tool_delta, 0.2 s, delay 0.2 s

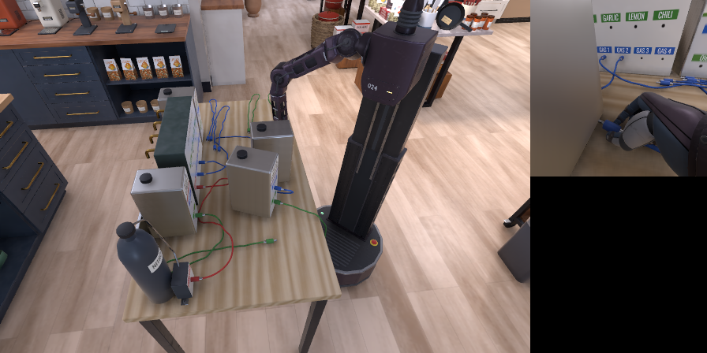R -26 959 1054, -3 75 -66, -100 -4 0, 4, tips 15 29 104, 13 53 106, 6 37 62, -8 34 55, -18 32 50. Base. Camera 1830, 0 71 70, 100 0 0

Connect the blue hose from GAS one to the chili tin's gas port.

R498497498501499500496t502531485i505469485m500500495r499500496l501501497 B500500500
